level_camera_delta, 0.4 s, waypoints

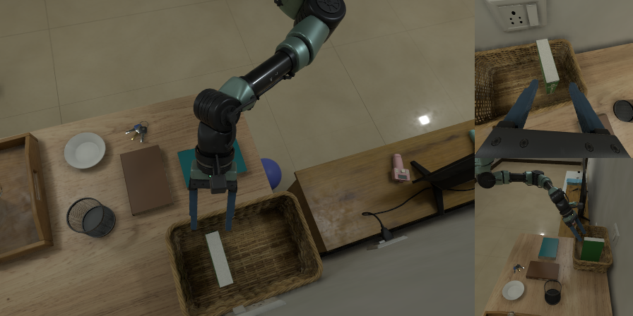R -5 619 99, -2 78 -63, -100 -1 2, 58. Camera 817, 7 93 36, 100 -8 0

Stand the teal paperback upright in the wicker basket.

R483518543501542502507
